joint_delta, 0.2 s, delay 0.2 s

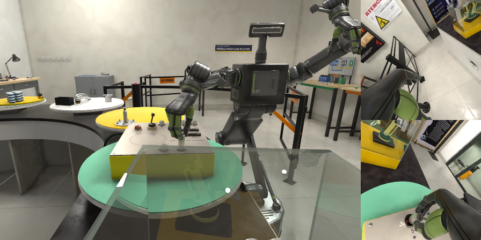R joints 78 54 -54 58 42 -82 46, 599 -563 232, 0 0 -100, 64 -76 0, 15, tips 15 32 124, 23 62 125, 7 62 125, -10 43 56, -22 42 51. L joints 131 28 -85 86 93 -97 59, 477 95 503, 0 0 -100, -100 0 0, 96, tips 15 12 123, 21 -106 124, 4 -106 125, -13 -107 122, -28 -104 102. Torso joints 378. Base. Camera 1250 -665 464, -95 14 -27, 15 99 0

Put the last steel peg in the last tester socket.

R468504502508499523516485t500512497i500495498m500494498r500499500l500500500 B500500500
